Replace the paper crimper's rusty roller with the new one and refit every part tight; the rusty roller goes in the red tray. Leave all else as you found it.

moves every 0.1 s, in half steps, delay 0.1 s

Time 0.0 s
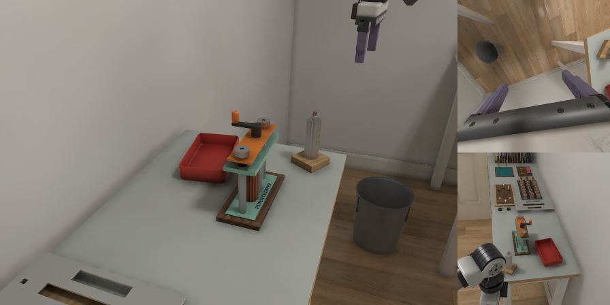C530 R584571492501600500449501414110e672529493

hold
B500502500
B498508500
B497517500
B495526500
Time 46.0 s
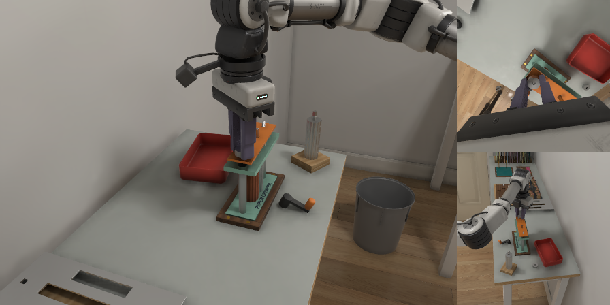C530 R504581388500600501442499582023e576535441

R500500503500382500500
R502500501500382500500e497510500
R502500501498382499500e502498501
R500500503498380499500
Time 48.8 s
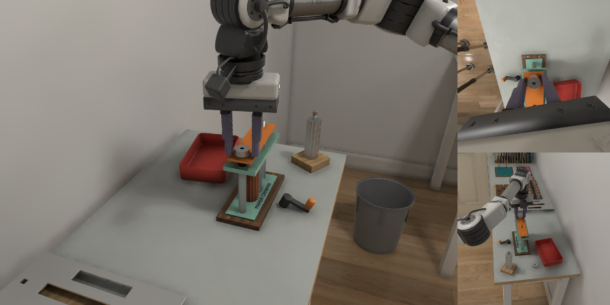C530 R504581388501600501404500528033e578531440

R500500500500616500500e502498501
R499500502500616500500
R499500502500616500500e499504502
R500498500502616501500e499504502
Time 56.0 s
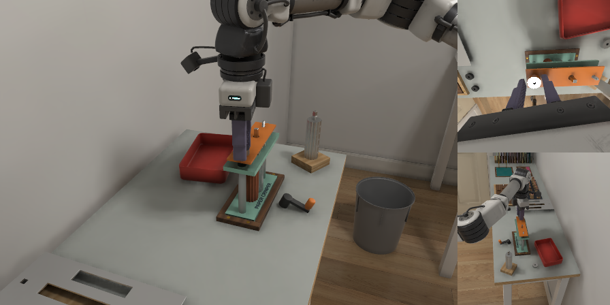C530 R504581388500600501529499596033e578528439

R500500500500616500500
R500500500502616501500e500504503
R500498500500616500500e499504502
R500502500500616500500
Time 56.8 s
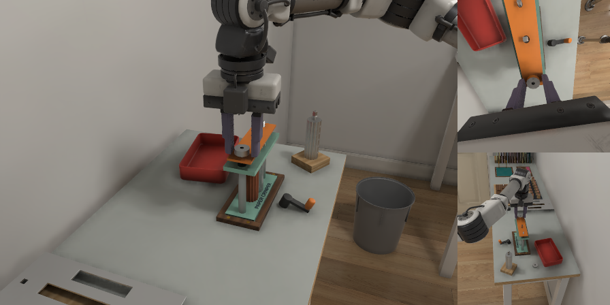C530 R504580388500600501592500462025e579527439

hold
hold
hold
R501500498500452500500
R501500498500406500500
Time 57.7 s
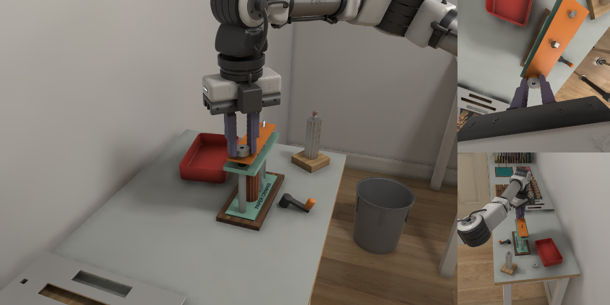C530 R504580388500600501590499543023e577532440

R501500498500384500500
R500500500500384500500
R500502500500384500500e493528503
R500502500500384500500
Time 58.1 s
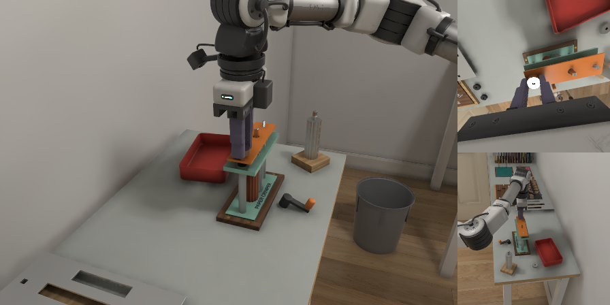C530 R504580388500600501517499599023e575538441

R500502500500384500500e500502500
R500502500498384499500e503490500
R500502500498384499500
R500502500498384499500
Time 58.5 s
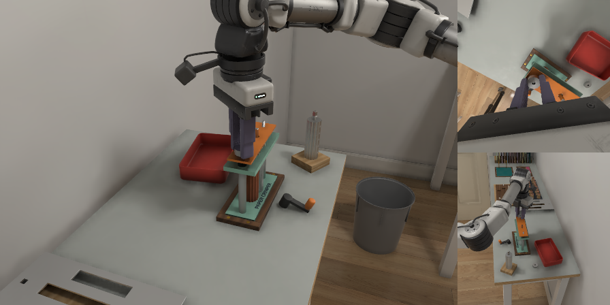C530 R504580388500600501446499584023e575538441

R500502500498384499500e500500500
R500502500498384499500e503490500
R500502500500384500500
R500502500500384500500
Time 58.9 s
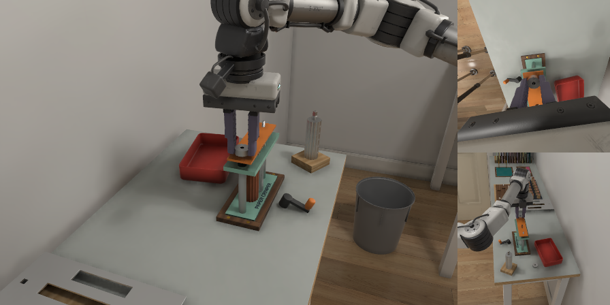C530 R504580388500600501401500516023e575538441

R500502500500384500500e500500500
R500500500500384500500e503492500
R500500500498382499500
R500502500498382499500
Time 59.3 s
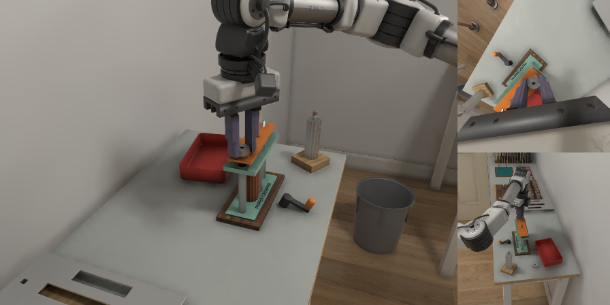C530 R504580388500600501430501428023e575539441

R500500500500384500500e500498500
R500500500500384500500e503488500
R500500500500384500500
R500500500500392500510
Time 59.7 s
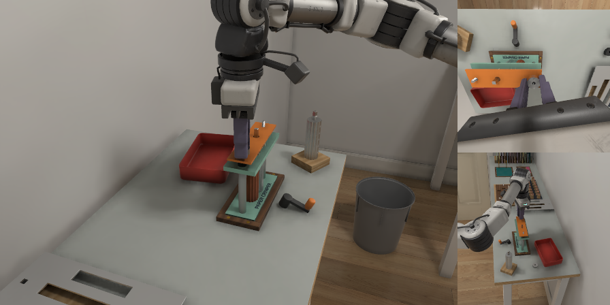C530 R504580388500600501497501400023e575538441

R500500500500430500500
hold
hold
R498500499500508500500
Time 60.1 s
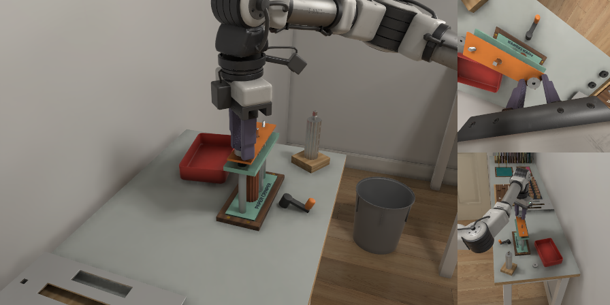C530 R504580388500600501538501407033e575540441

R498500499500548500500
R501500498500590500500
R502500501500612500500
R500500500500614500500
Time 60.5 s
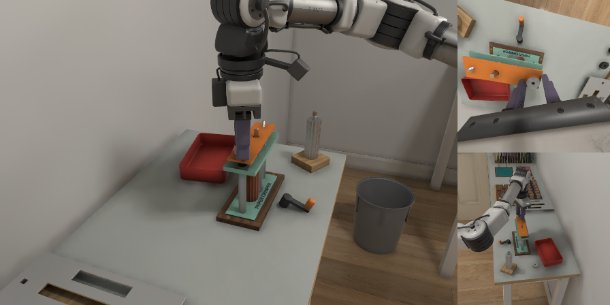C530 R504580388500600501495501400033e575539441

R498500499500616500500
R500500500500616500500
R500500500500616500500
R500500500500616500500e509470494
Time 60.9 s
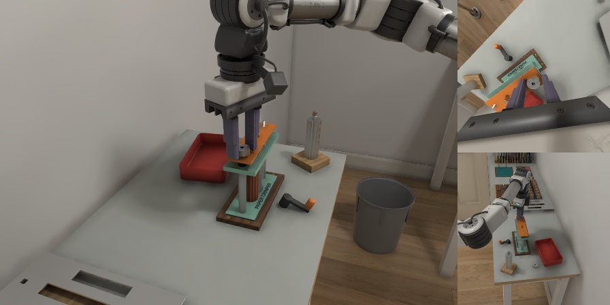C530 R504580388500600501422501437033e576535441

R500500500500616500500
R500498500500616500500
R500498500500616500500
R499500502500616500500e502500501
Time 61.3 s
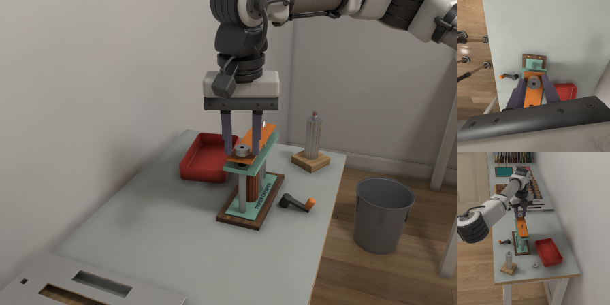C530 R504580388501600501401501517033e578529439

R500500500500616500500
R500502500500616500500e498508503
R500500500502616501500e498508503
R500502500500616500500
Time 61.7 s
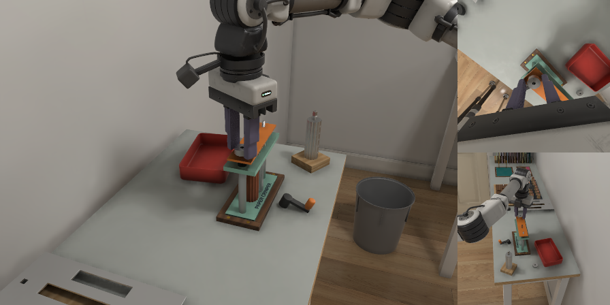C530 R504580388500600501447500585033e578528439

R502500501500616500500e500500500
R500498500500616500500
R500500500500614500500e501494498
R499500502501616498500e497506500
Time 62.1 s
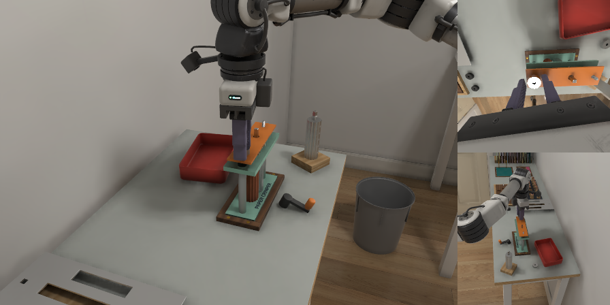C530 R504580388500600501529499596033e578528439

R500500500500616500500
R500500500500616500500e499504502
R502498501500616500500e499504502
R500502500500616500500
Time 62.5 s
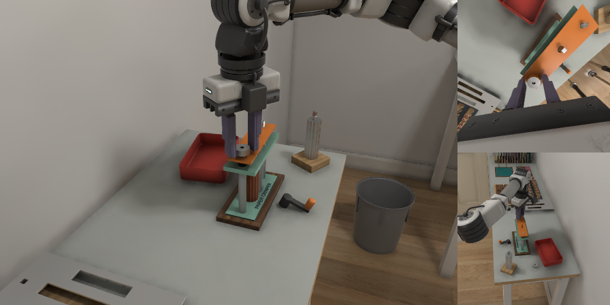C530 R504580388500600500591500542033e578528440

R500502500501616498500e502492497
R500498500501608498467e497506500
R500500500500568500500
R500500500500526500500
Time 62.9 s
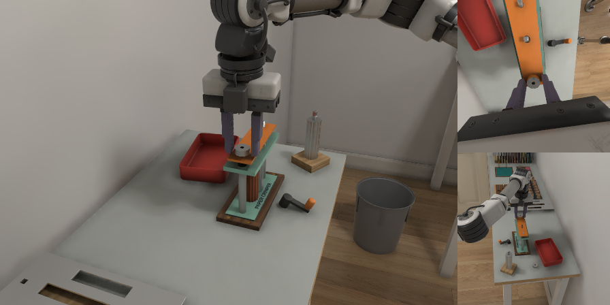C530 R504580388501600501594500465033e578528439

hold
hold
hold
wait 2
R500500500500454500500
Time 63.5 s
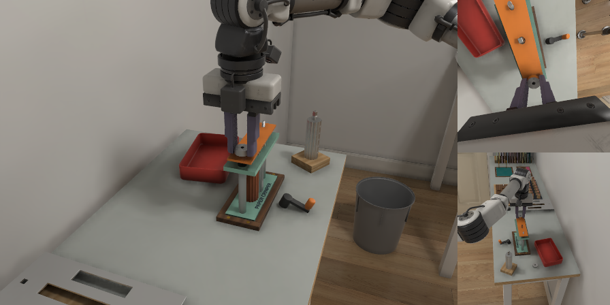C530 R504580388500600501592500461023e578528440

R500500500500406500500
R500500500500386500500
R500500500500384500500
R500500500500384500500
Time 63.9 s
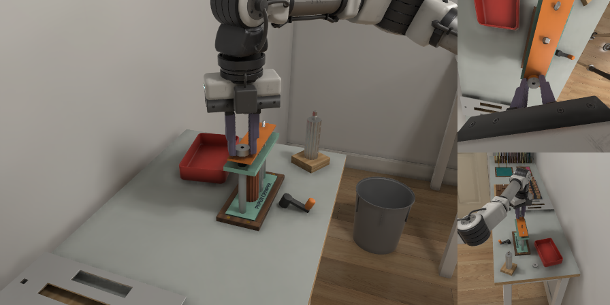C530 R504580388500600501594499534023e577532440

R500500500500384500500
R500500500500384500500e492530504
R500500500498384499500
R500500500498384499500
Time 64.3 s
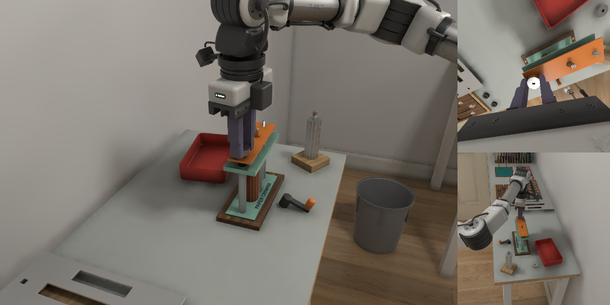C530 R504580388500600501537499593023e575538441

R500500500500384500500
R500500500500384500500e503494500
R500500500498384499500
R500500500498384499500
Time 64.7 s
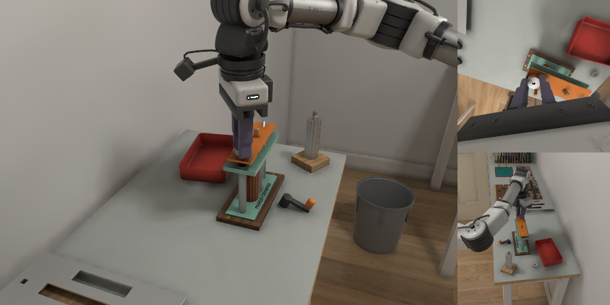C530 R504580388500600501455499589023e575539441

R500500500498384499500
R500500500498384499500e503488500
R500500500498384499500
R500500500498384499500
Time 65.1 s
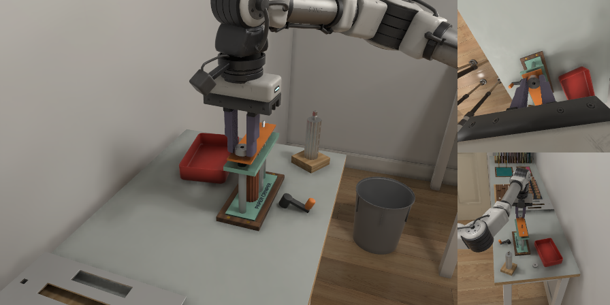C530 R504580388500600501406500535023e575539441

R500500500498384499500
R500500500498384499500e503490500
R500500500500384500500
R500500500500384500500
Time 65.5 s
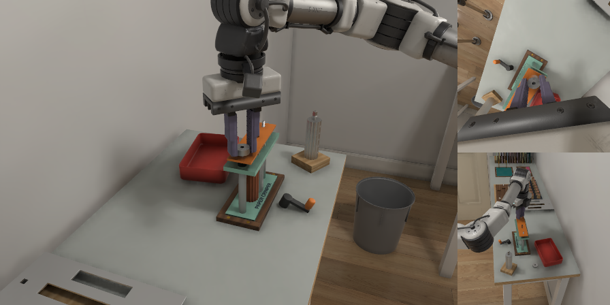C530 R504580388500600501411500454023e575539441

R500500500500384500500
R501500498500384500500e504486498
R500500500500384500500
R500500500500384500500
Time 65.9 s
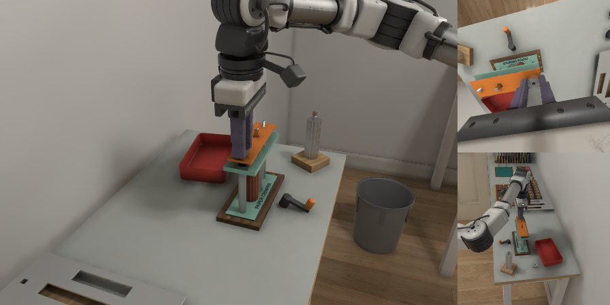C530 R504580388500600501486501401023e575538441

R500500500500392500510
R500500500500430500500
hold
R500500500500496500500
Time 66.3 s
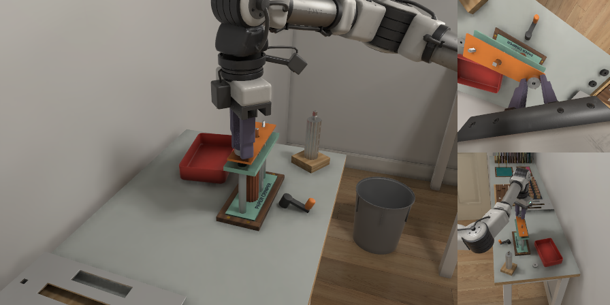C530 R504580388500600501537501407033e575541441

R500500500500508500500
R500500500500548500500
R500500500500590500500
R500498500500612500500
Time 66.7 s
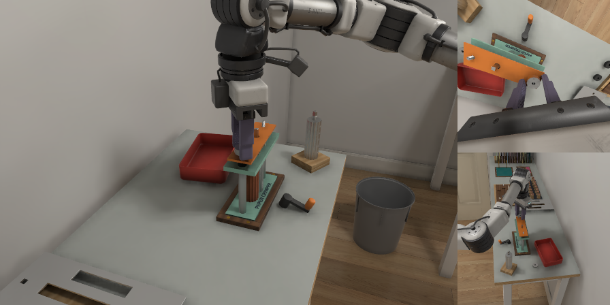C530 R504580388500600501516501401033e575540441

R500500500500616500500
R500500500500616500500
R498500499500614500500
R500500500500616500500e508470496
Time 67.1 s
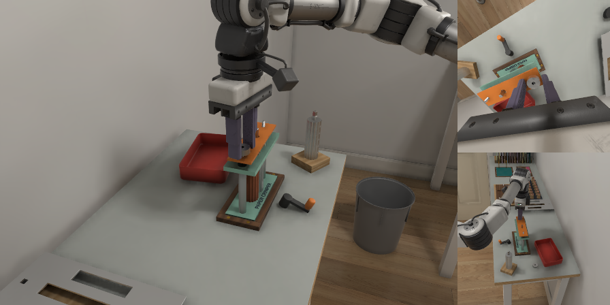C530 R504580388500600501429501429033e576535441

R500500500500616500500
R500500500500616500500
R500500500500616500500
R500498500500616500500
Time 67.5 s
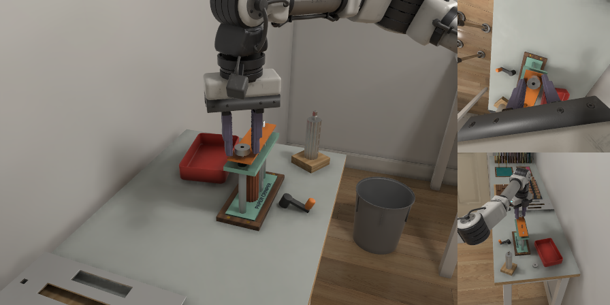C530 R504580388500600501400500507033e578529439

R500500500500616500500e503496500
R500500500500616500500e499504502
R500502500500616500500e502500501
R500498500502616501500e499504502
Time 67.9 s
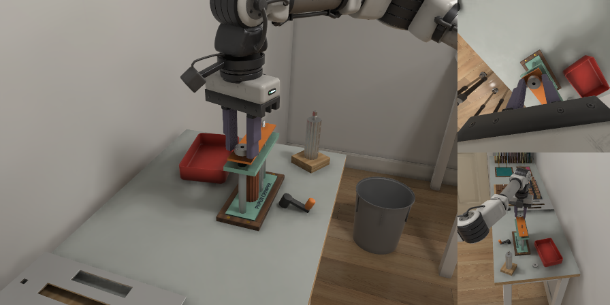C530 R504580388501600501431500572033e578528439

R500498500500616500500
R500500500500616500500e499504502
R500500503500616500500e500500500
R500500500500614500500
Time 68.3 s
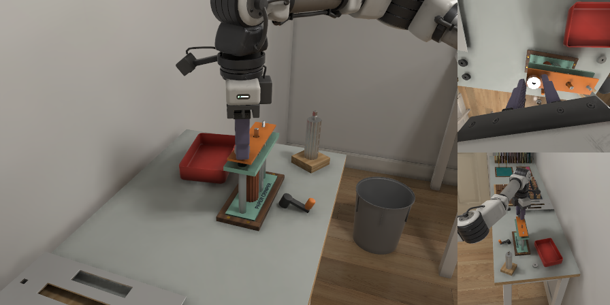C530 R504580388500600500519500598033e578529440

R500500500500616500500e500500500
R500500500500616500500e497506500
R500502500500616500500e500500500
R499500502501616498500e497504500
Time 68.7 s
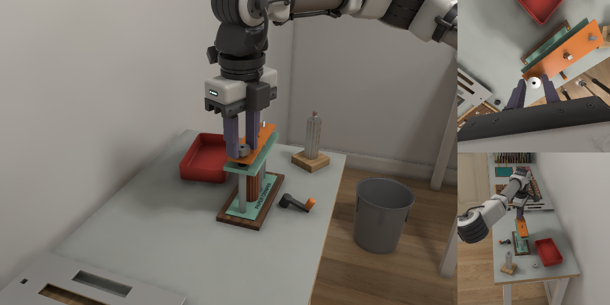C530 R504580388500600501580500560033e578528440

R500498500500616500500
R500502500500616500500
R500500500500608500467
R500500500500568500500
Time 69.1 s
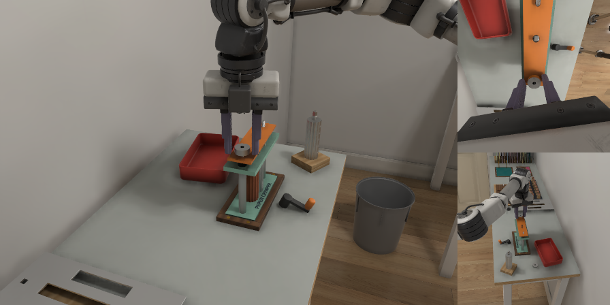C530 R504580388500600501596500472033e579525439

R500500500500526500500
hold
hold
hold
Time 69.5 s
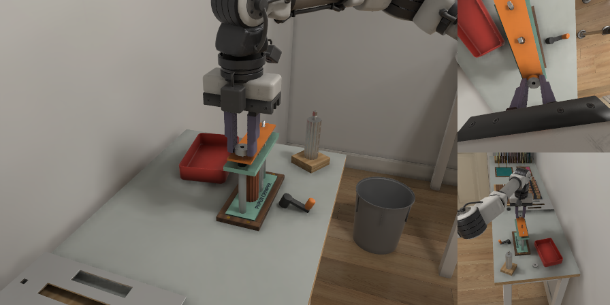C530 R504580388500600501592500461023e579524438

hold
hold
R500498500500452500500
R500498500500402500500e491530509
R500498500500382500500
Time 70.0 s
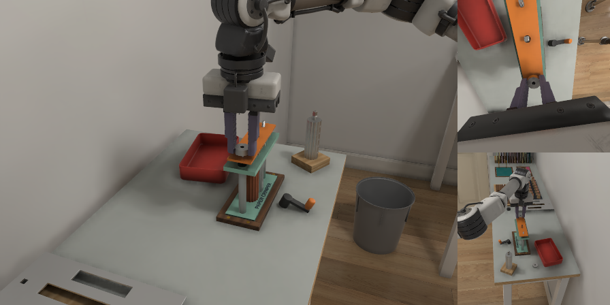C530 R504580388500600501599500483023e579525439

R500498500500382500500
R500498500500380500500
R500498500500380500500
R500498500500380500500
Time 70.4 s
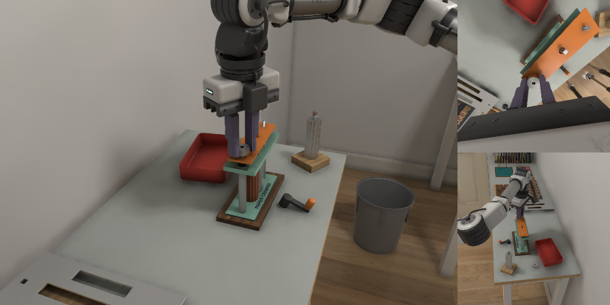C530 R504580388500600501576499564023e577531440

R500498500500380500500
R500498500500380500500
R500498500500380500500
R500498500500380500500
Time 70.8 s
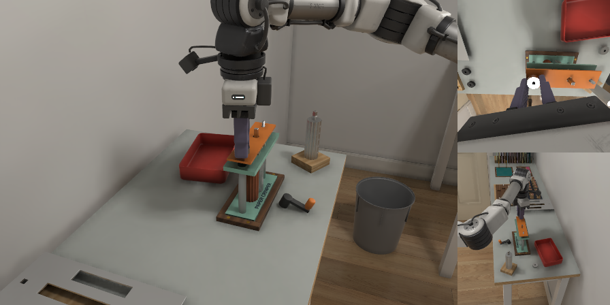C530 R504580388500600501489499599023e576537441

R500498500500380500500
R500498500500380500500e500500500
R500498500498380499500
R500498500498380499500
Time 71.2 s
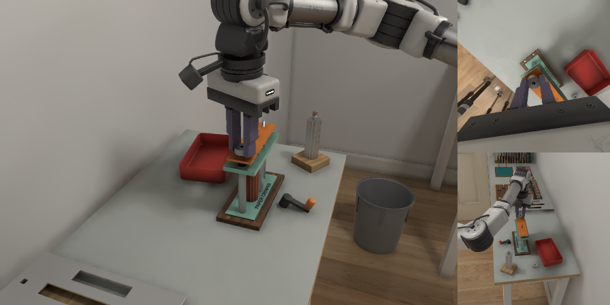C530 R504580388500600501423499564023e575538441

R498498499500380500500e501496498
R500498500500380500500e504484498
R500496500498380499500
R500496500498378499500
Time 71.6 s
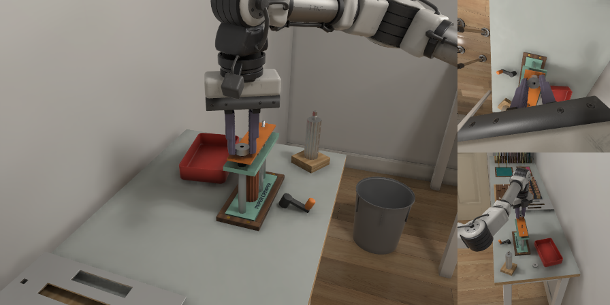C530 R504580388500600501404500471023e575538441

R501496498500378500500e498500499
R501496498500380500500e503490500
R501496498500380500500
R500496500500380500500
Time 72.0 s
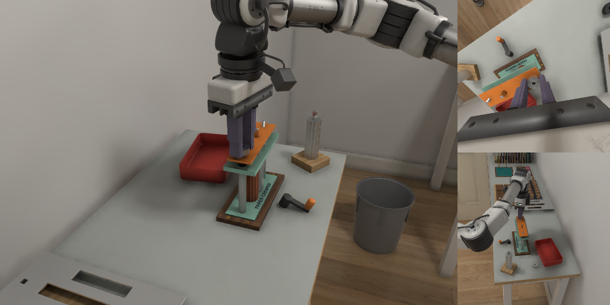C530 R504579388500600501461501408023e575539441

R500500500500388500500
R500502500500430500500
R500500500500472500500
hold
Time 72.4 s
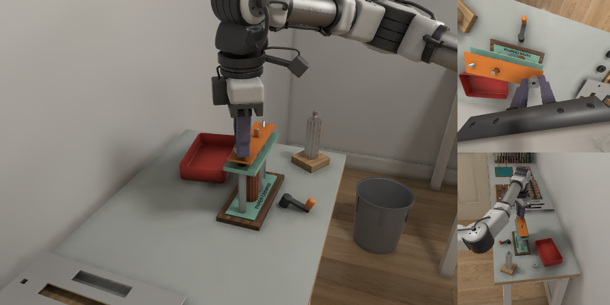C530 R504580388500600501513501401023e575541441

hold
hold
R500484500500502500500
R500468497500510500500
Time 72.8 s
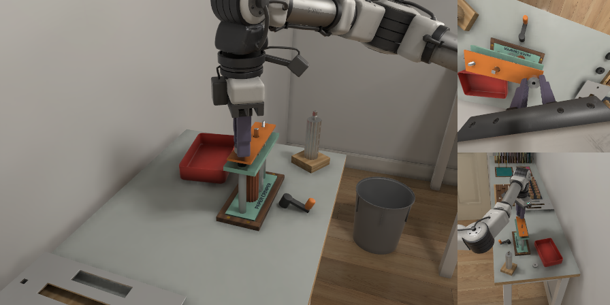C530 R504579388500600501514501401023e574541441

R497470483500536500500
R494484467500566500500
R490504454501590498500
R489520449500604500500
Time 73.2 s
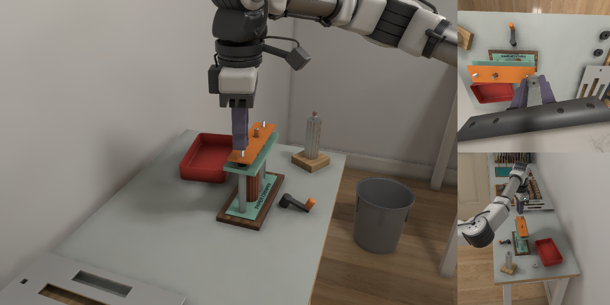C530 R503574383500600501480501402023e573537438

R489532449500610500500
R489540449500612500500
R489550446500612500500
R489560446500610500500
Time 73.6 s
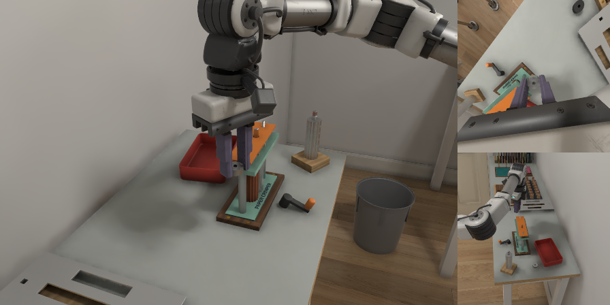C530 R501582373501600501416501446023e569535432

R489576449500608500500
R490590452500604503500
R492598463500582503500
R496594475500554500500
